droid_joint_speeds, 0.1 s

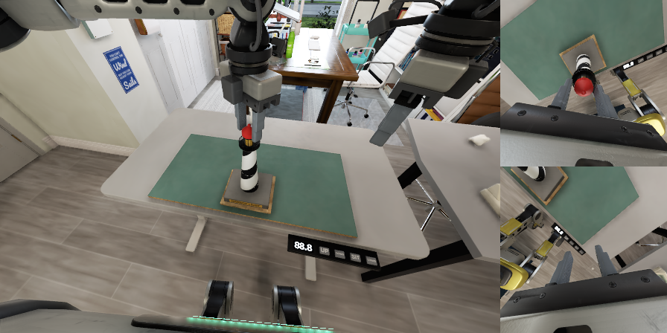R joints 124 53 -102 114 -65 96 7, 371 -211 291, 1 0 -100, 80 -61 0, 43. L joints 113 19 -99 95 -68 88 26, 413 28 251, 0 0 -100, -74 -67 0, 42. Torso joints 334. Base. Head 4 49. Camera 118 5 470, 65 4 -75, 7 -100 0

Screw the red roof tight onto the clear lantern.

[0.00, 0.00, 0.00, 0.00, 0.00, 0.00, 0.00, 0.61, 0.15, -0.04, -0.20, 0.01, 0.11, -0.16, 2.02, 0.62, 0.000, 0.000, 0.000, 0.00, 0.00, 0.00]
